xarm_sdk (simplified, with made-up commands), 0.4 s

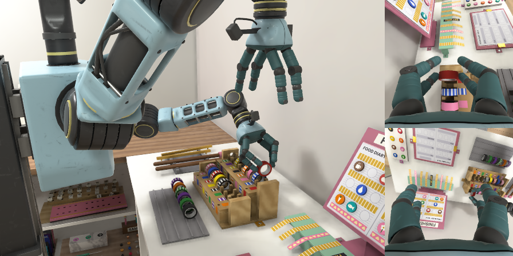R 393 -268 416, 0 0 -100, 0 100 0, 112, tips 19 -66 131, 19 66 131, -19 66 131, -19 -66 131. L 532 -116 169, -8 -77 -64, -97 20 -13, 29, tips 19 23 130, 19 -22 130, -19 -27 131, -19 27 131. Base. Camera -15 -735 532, 44 85 -30, 88 -47 -3
right.set_servo_cartesian([392.7, -268.3, 415.9, 179.9, 0.0, 179.9])
right.set_gripper_position(850)
right.move_thumb(18.6, -65.8, 131.2)
right.move_index(18.6, 65.7, 131.2)
right.move_middle(-18.6, 65.7, 131.2)
right.move_ring(-18.6, -65.7, 131.2)
left.set_servo_cartesian([532.0, -115.7, 169.2, -168.7, -49.6, -110.4])
left.set_gripper_position(218)
left.move_thumb(18.6, 23.1, 130.4)
left.move_index(18.6, -21.8, 130.4)
left.move_middle(-18.6, -27.4, 130.8)
left.move_ring(-18.6, 26.8, 130.9)
base.move(0.0, 0.0, 0.0)

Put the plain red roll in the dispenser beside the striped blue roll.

right.set_servo_cartesian([392.6, -267.9, 416.0, 179.9, 0.0, 179.9])
left.set_servo_cartesian([535.0, -115.0, 168.9, -168.2, -49.4, -110.4])
left.set_gripper_position(215)
left.move_thumb(18.6, 22.9, 130.3)
left.move_index(18.6, -21.4, 130.3)
left.move_middle(-18.6, -22.8, 130.0)
left.move_ring(-18.6, 22.6, 130.0)
